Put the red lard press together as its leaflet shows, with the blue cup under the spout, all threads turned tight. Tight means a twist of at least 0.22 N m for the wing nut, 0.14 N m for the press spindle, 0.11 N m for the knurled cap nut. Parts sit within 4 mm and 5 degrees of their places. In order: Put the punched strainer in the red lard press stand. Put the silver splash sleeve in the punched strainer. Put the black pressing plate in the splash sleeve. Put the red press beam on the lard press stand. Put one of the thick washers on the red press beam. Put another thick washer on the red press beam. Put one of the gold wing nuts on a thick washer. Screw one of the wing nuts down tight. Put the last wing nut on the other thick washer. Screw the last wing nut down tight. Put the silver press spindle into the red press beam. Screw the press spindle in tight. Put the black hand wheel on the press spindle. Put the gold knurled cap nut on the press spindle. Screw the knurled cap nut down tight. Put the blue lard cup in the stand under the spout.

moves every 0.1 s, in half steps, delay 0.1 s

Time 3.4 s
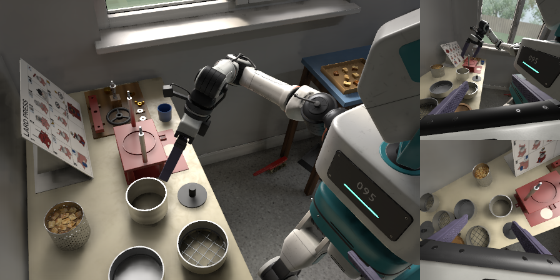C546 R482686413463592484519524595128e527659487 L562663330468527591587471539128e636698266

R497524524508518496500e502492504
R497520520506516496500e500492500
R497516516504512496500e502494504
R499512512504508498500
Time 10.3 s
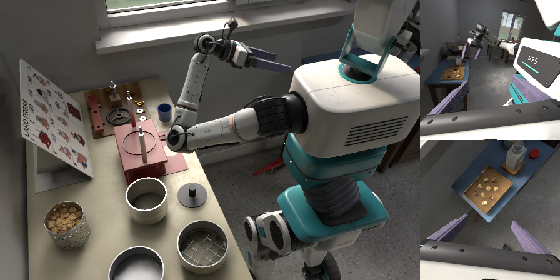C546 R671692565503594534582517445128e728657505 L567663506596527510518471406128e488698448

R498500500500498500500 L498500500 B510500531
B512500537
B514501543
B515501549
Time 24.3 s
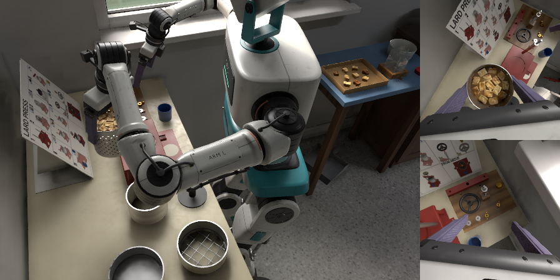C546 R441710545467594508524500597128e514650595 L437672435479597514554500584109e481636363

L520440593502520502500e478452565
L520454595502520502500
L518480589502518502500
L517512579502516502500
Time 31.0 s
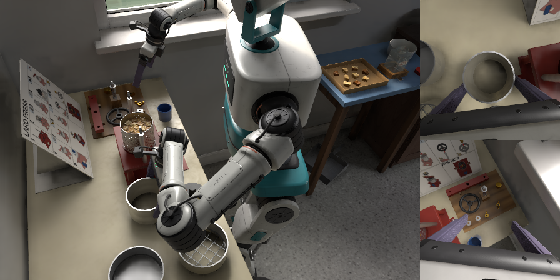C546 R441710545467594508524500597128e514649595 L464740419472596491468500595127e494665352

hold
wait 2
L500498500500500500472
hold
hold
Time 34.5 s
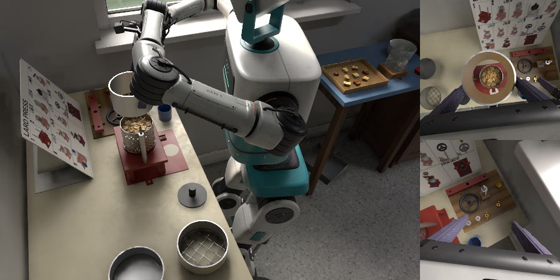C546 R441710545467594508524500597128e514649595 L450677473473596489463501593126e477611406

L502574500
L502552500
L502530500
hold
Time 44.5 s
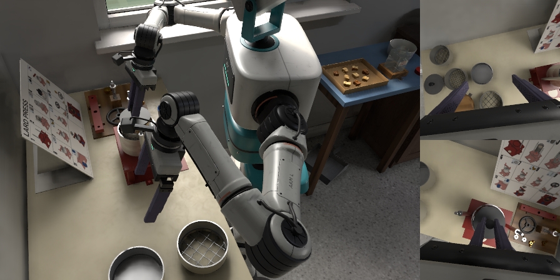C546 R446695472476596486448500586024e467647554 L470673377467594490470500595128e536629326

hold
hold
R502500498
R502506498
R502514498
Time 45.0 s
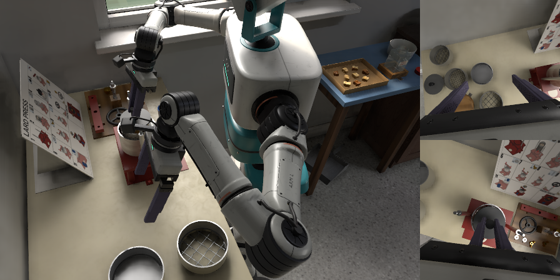C546 R446696472476596486448500585024e467648554 L470673377467594490470500595128e536629326

R502520500
R502522500
R500520500
R500516500
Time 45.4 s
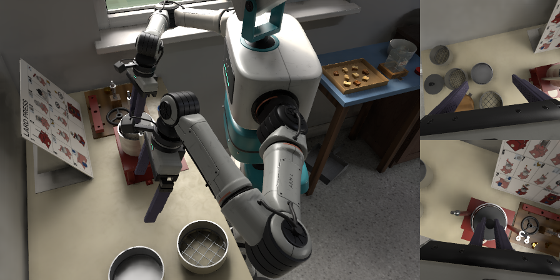C546 R446701472476596486448500585024e468650555 L470673377467594490470500595128e536629326

R500510500
hold
hold
hold
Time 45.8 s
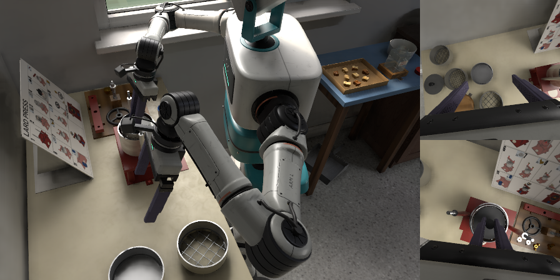C546 R446704471476596486448500585024e468652555 L470673377467594490470500595128e536629326

R502500500500500500520
hold
hold
hold
R500500502
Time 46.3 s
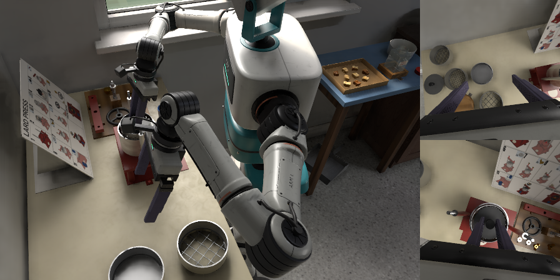C546 R446704471476596486448500585042e468652555 L470673377467594490470500595128e536629326

hold
R502492502
R506474504
R512450507498504498513
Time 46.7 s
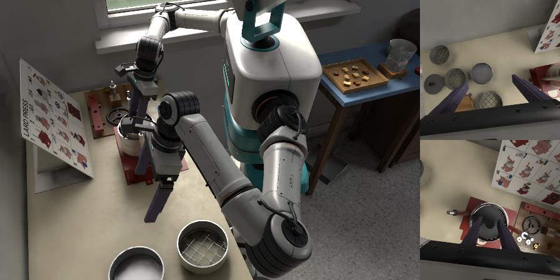C546 R446703472476596486448500585044e468652555 L470673377467594490470500595128e536629326

R517426513498510498500
R507416522498516498500
R488424527496524498500
R464444536496530500500
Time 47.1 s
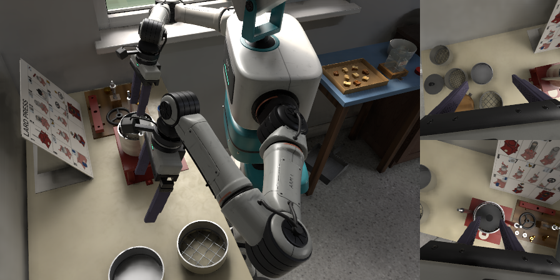C546 R449689475476596486454501589057e468645556 L470673377467594490470500595128e536629326

R449464543496534502500
R437488550494538502500
R429510556492544502500
R426532561490550501500
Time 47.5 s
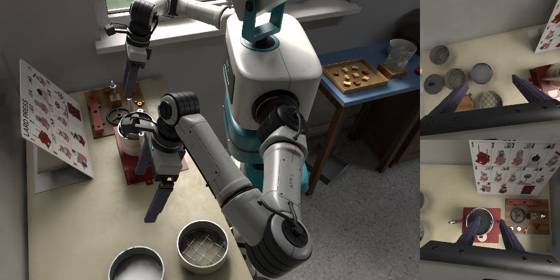C546 R438680484472595489478505597057e470641561 L470673377467594490470500595128e536629326

R426548561488556499500
R426560561486562499500
R425570559486564501500
R427576559484564501500
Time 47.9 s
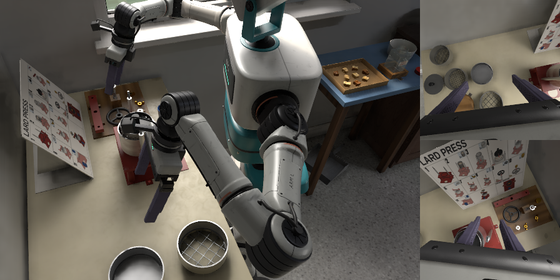C546 R422690497469595493520514597057e475647567 L470673377467594490470500595128e536629326

R429578556482564501500
R429578556484564501500
R431578556486560499500e502526494
R439572550487550489500e489518479
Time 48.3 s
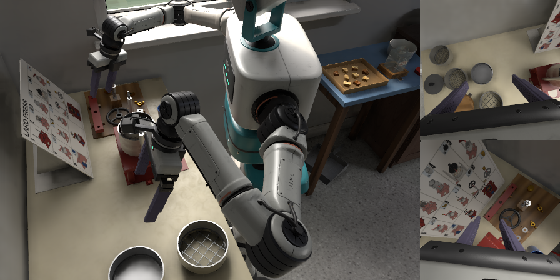C546 R407707510467594497563525574057e477655569 L470673377467594490470500595128e536629326

R455560543492538474500
R466552532496530466500
R473550524498526466500
R483558517498524470500
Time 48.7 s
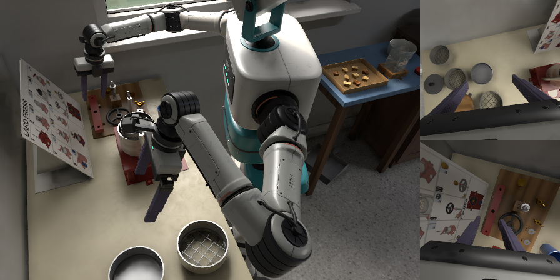C546 R396721520483599499586515548057e472657560 L470673377467594490470500595128e536630326

R491558513501518478500
R496546504501508490500
R498528498
R500514498
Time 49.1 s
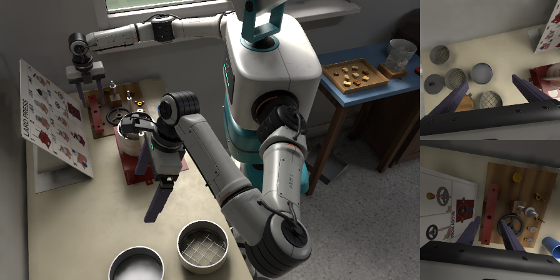C546 R394733524500600500593500536057e466659544 L470673377467594490470500595128e536630326

hold
R498500500
hold
hold
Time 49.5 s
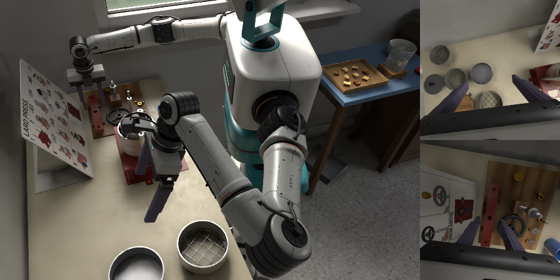C546 R394734524500600500593500536057e466659544 L470673377467594490470500595128e536630326

hold
hold
R500500498
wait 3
R498516500500502498500
R498530500
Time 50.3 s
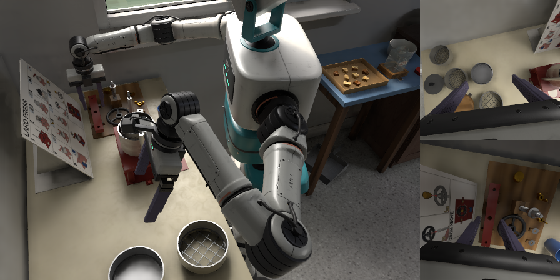C546 R394734523500600500593500536057e466659544 L470673377467594490470500595128e536630326

R500538500
R500536502
R500528500
R500518500
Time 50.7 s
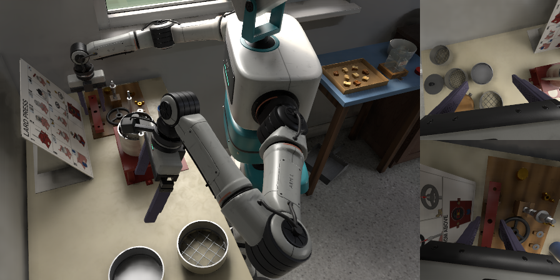C546 R393742523501600500593499536057e465662540 L470673377467594490470500595128e536630326

R498510500
hold
hold
R500500500
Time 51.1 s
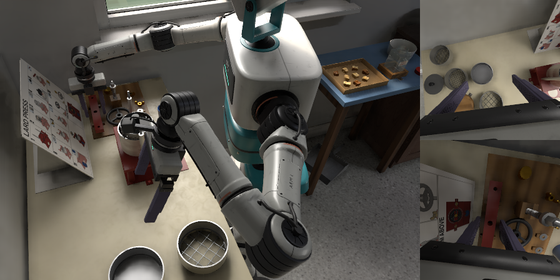C546 R393744523501600500593500536057e465663538 L470673377467594490470500595128e536630326

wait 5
R502500500500500500463
hold
hold
hold
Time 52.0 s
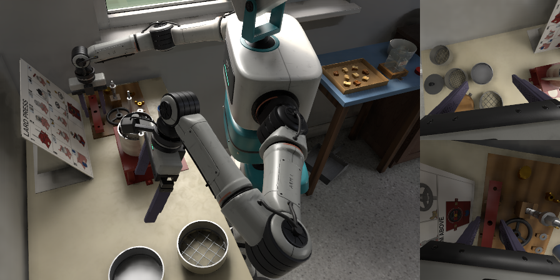C546 R393744523500600500593500536053e465663539 L470673377467594490470500595128e536630326

hold
hold
R500492500
R500474500
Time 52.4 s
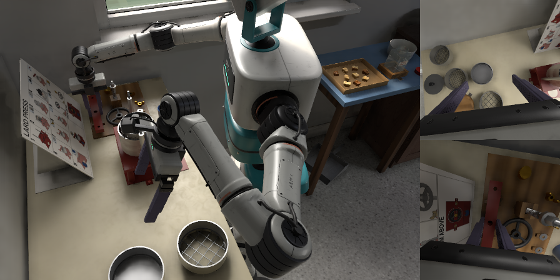C546 R393744523500600500593500536032e465663539 L470673377467594490470500595128e536630326

R498450498500500506500
R498432494499500516500
R502424494499500522500
R505426490498500528500
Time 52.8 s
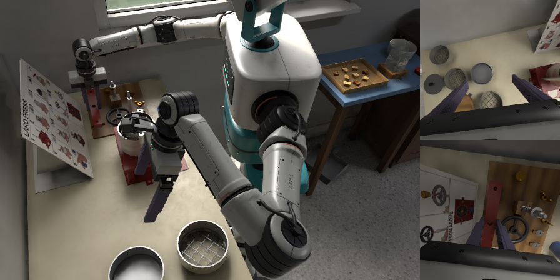C546 R393735523493600501593507536032e467661547 L470673377467594490470500595128e536630326

R511430481498500536500
R524428472496498534500
R538412462495498524500
R545400453495498512500
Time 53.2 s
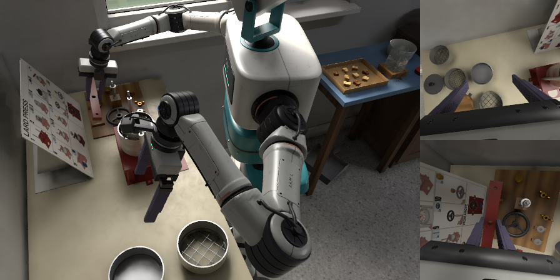C546 R397720519468595500589530535032e476659565 L470673377467594490470500595128e536630326

R551396451
R555398453496498498500
R559402448496498496500
R563408444496498496500
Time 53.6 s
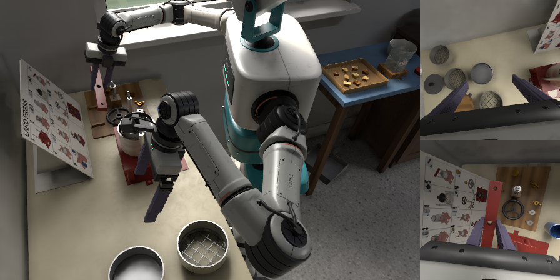C546 R408699509466594497588533535032e477653569 L470673377467594490470500595128e536630326

R567416442494496496500
R572426437494496496500
R578438433494498496500
R584450429496498492500e478454471
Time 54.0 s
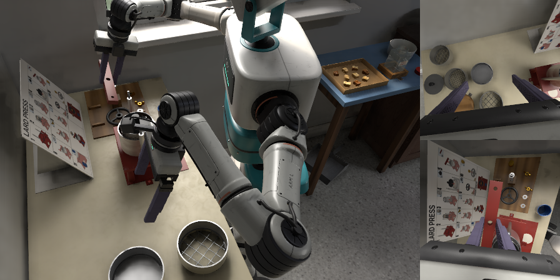C546 R423683496468594493588532534032e474647565 L470673377467594490470500595128e536630326

R590460426497496484500e478432467 Le502496500
R594470428503496476500e475426455
R592484434510498463500e474424439
R579496445514498461500e478434435
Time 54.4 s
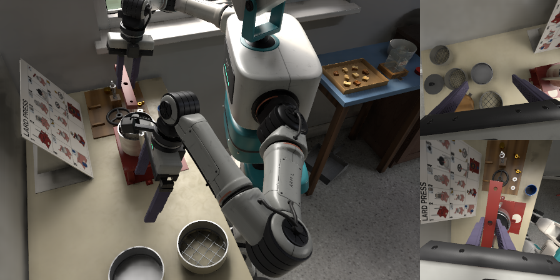C546 R442676481482598493591520535032e469636558 L470673377467594490470500595128e536629326

R556516462510498471500e487458453
R533532478507500486500e494476474
R513534491504500494500e500488494
R506524496e500498500
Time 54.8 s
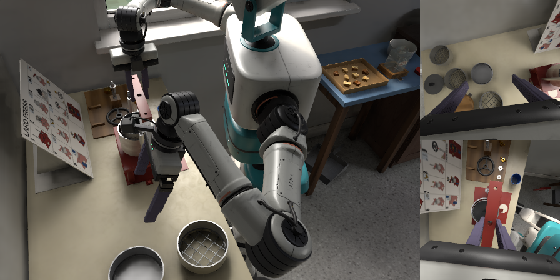C546 R452682474500600500593500536032e465626548 L470673377467594490470500595128e536629326

R502508498e500502502
R500498500e500500502
Re500498500
hold
R498496498
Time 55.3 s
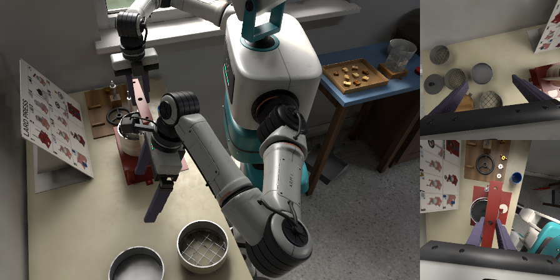C546 R453684474500600500593500536032e465626547 L470673377467594490470500595128e536629326

R488500495
R477502491
R473502490
R479504489
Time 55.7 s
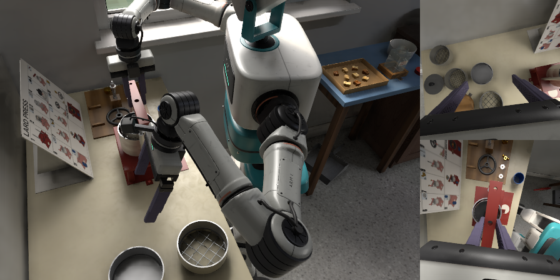C546 R449685473501600500593499536032e465627546 L470673377467594490470500595128e536629326

R490506495498500502500
R498510498
R500512502
R502510500
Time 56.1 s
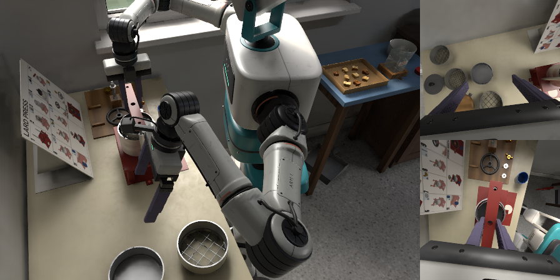C546 R447688472500600500593500536032e464628545 L470673377467594490470500595128e536629326

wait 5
R500494500
hold
hold
R500506500
